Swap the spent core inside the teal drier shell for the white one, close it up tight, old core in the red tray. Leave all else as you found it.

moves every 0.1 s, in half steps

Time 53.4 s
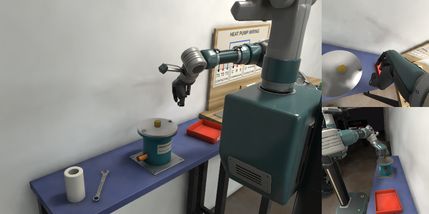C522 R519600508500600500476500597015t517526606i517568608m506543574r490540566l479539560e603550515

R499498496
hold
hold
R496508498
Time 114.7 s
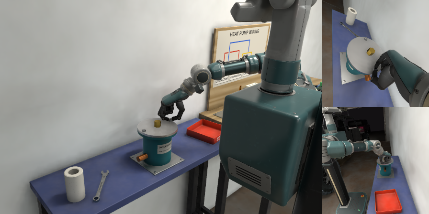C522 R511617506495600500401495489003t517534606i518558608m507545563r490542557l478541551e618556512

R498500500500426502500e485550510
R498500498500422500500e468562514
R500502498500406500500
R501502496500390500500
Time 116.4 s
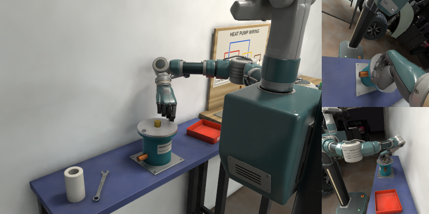C522 R511616505501600494520494402003t518534606i518557608m507545563r490543556l478542551e581568516

R500496498
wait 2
R500502498500504500500t500502499i500498499
R500504498500512500500t501500500i500499500
R500506498502536500500t500499500i500501500
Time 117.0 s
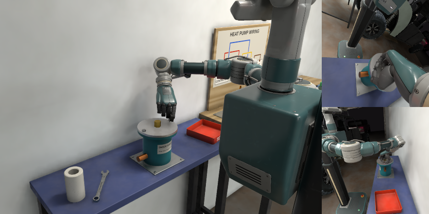C522 R511616505501600494514494401003t518534606i518558608m507545563r490543556l478542551e582568516

R500504498502562500500t500498500i500502500e562500506
R502504500502590500500t500497501i500503500
R502500500500608500500t500496501i500503500e609496500
R502498498500616500500t500496500i499506499m500499504r500499504l500499503
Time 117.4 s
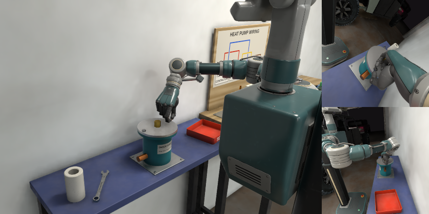C522 R511617506498600496453495412009t518530607i518562608m507545563r490543556l478542551e597568517

R500498498500616500500t500498499i499506499m500498507e607486485
R498498498500608502500i499504500m500498507r500498507l501498506e591478483
R499498496502596502500i500501500m500500506l500499503
R501498496502586500500i500499500m500500505r500501503l500500503e550472486
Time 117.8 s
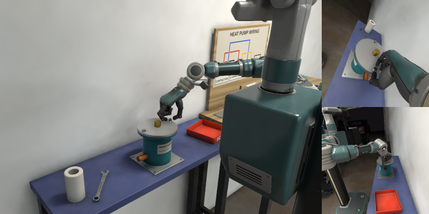C522 R511617506496600499407496464012t518528606i517566608m507544572r490541563l478540556e615564514

R501498494500580500500r500500502l500500502
R501498496500576502500i500499500r500500502
R501498494500574500500e504480497
R501498496500576500500r500499501l501500501
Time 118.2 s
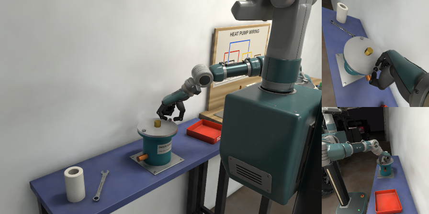C522 R511617506495600501401495516011t518528606i517565608m507543574r490541565l478540558e619559513

R499498496500580498500e477488507
R498500498500586500500
R498498498502596500500l500499501e434488514
R501500496502608498500
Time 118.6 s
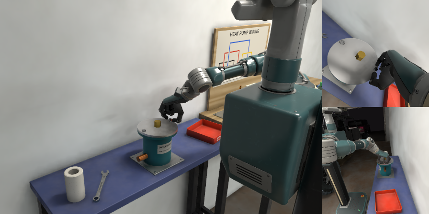C522 R511617506496600503429495570011t518528606i517565608m507543574r490540566l479539559e611557514

R501498496502614498500
R499500496502608498500e382492507
R500500498502570498500
hold
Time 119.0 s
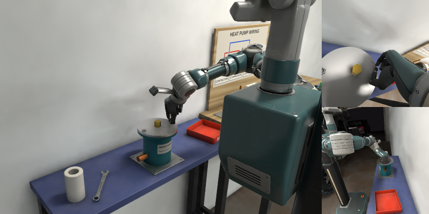C522 R511617506498600506481494598011t518528606i517565608m507543574r490540566l479539560e591555516

hold
hold
hold
hold
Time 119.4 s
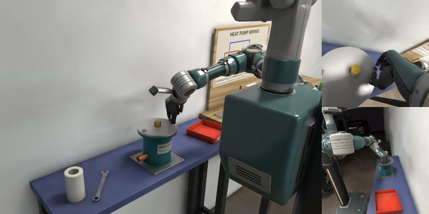C522 R512617506499600506481494598011t518528606i517565608m507543574r490540566l479539560e590555516

Rt500503500i501497500
Rt500505500i501495500
hold
Ri500495500
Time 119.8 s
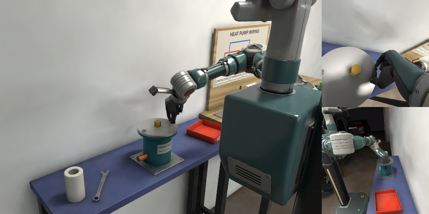C522 R512617506499600506481494598004t518533606i518561608m507543574r490540566l479539560e590555516

Ri500495500
Rt500502500i500498500
Rt500503501i500501500
Rt500499500i500498499
Rt500501499i501495498m500500499r500500499l500500499
Rt500502498i501493497m500500497r500500497l501500497
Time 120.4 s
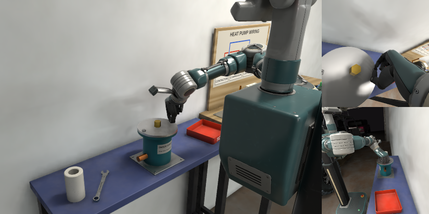C522 R511617506499600506481494598002t518534606i518559608m507543574r490540566l478539559e590555516

R501500496500496500500
R501500496500474500500t500504499m500500497r500500497l501501497
R499500496498448500500i501495498m500500497r500500497l501501497
R501500496498420500500m500500497r500500497e587506495
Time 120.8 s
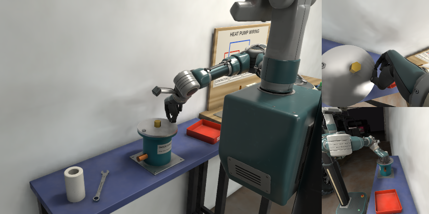C522 R511617506499600505465495594002t517534606i518558608m507543570r490540562l479540555e596556516

R499500496500404502500t501503498m500500497r500500497l500500498
R501500496500396502500
R499500496500398502500m500500497r500501497l500500498e587508485
R498500498500408502500e558494485
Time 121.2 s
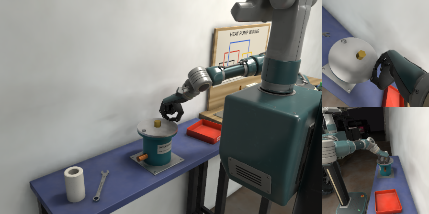C522 R511617506497600503415496552002t518534606i518558608m507544566r490540559l479540553e614558514

R498500498499420504500t500503499m500500497l500501498
R498500498499426504500
R498500498500428502500m500501498r499501499l500501499
R498500500502428502500
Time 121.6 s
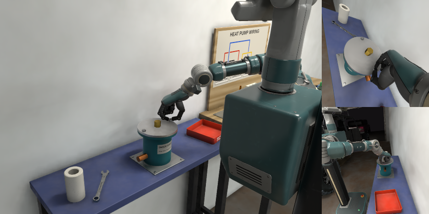C522 R511617506495600500400495501002t518534606i518558608m507544563r490541557l478541551e618557513

R498500498502424502500e483538508
R498500498500416500500m500501500r500502499l500501500e470556512
R501502496500406500500
R499502496500400500500
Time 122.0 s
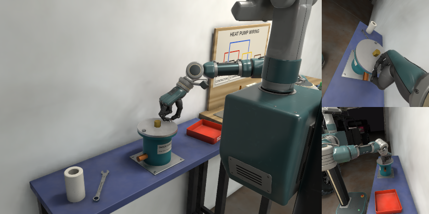C522 R511617506496600498415495447003t518534606i518558608m507545563r490543556l478542551e613565515

R499500496500394500500
R499500496498392500500
R501500494498392500500e397506505
R501500494500394500500
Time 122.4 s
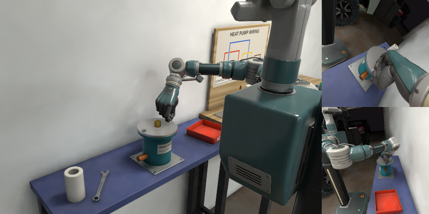C522 R510617505498600494472494404003t518534606i518558608m507545563r490543556l478542551e594569517

R501500496502400500500e398486495
R501500496502432498500
hold
hold
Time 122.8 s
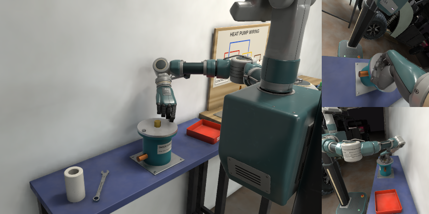C522 R510617505500600494519494402003t518534606i519558608m507545563r490543556l478542551e581567516

hold
hold
hold
hold
R502500498500500500500
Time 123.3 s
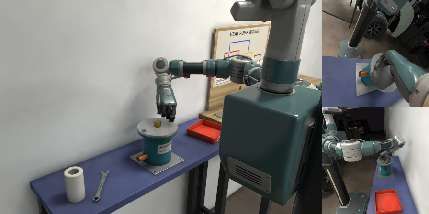C522 R511617505501600495519495402003t518534606i519558608m507545563r490543556l478542551e581567516

hold
hold
hold
R500496498
R500492498
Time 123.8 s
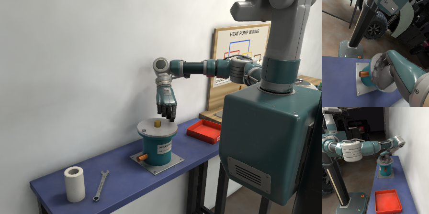C522 R511617505501600495519495402003t518534606i518558608m507545563r490543556l478542551e581567516

hold
hold
hold
hold
hold
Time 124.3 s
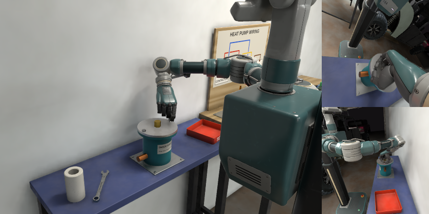C522 R511616505501600495519495402003t518534606i519558608m507545563r490543556l478542551e581567516

R501496496
R501494496
hold
hold
hold
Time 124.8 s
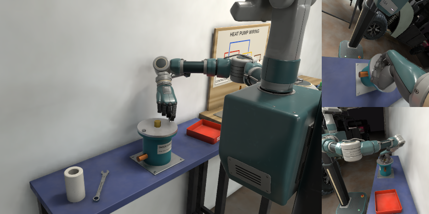C522 R511616505501600495519495402003t518534606i519557608m507545563r490543556l478542551e581566516

hold
hold
hold
R499498496
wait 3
R500496498
R500492498
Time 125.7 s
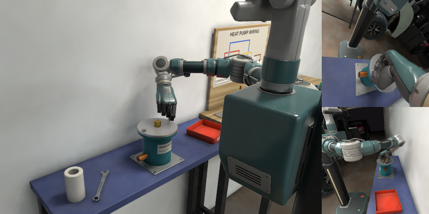C522 R511615505501600495519495402003t518534606i519557608m507545563r490543556l478542551e581566516

R502484498500504500500
R504480499500510500500
R508482501500518500500
R512490504500526500500
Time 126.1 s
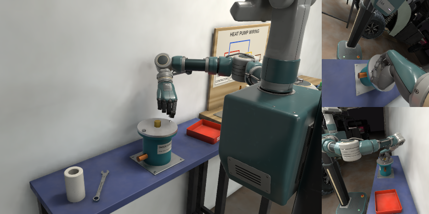C522 R512612506500600495513495401003t518534606i519557608m507545563r490543556l478542551e584565516

R513498506500534500500
R515500506500540500500
R515500506500542500500e554496501
R515498506500542500500
